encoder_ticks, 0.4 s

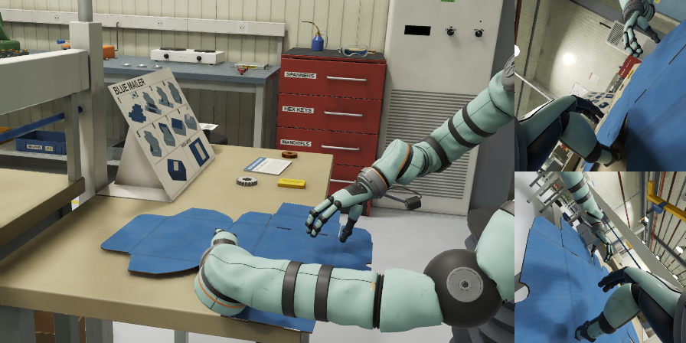R joints 34 39 -53 125 24 -70 57, 443 -42 839, 36 9 -93, 71 61 34, 68, tips 12 -2 105, 17 79 105, 3 79 105. L joints 46 26 -14 53 129 -74 -75, 617 134 833, 32 -56 -76, -13 77 -62, 53, tips 12 -6 104, 18 -72 105, 4 -72 105. Torso joints 230. Base. Camera 427 947 1255, 15 -94 -29, -98 -17 4
2438,2490,1450,3466,2320,1249,2695,68,12,-2,105,17,79,105,3,79,105,2569,2346,1894,2656,3515,1201,1189,53,12,-6,104,18,-72,105,4,-72,105,230,0,0,2048

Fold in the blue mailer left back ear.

2712,2586,1320,3287,2749,1418,2313,78,12,-6,105,17,84,105,3,84,105,2567,2346,1894,2659,3515,1202,1191,52,13,-7,104,18,-72,105,4,-72,105,230,0,0,2048
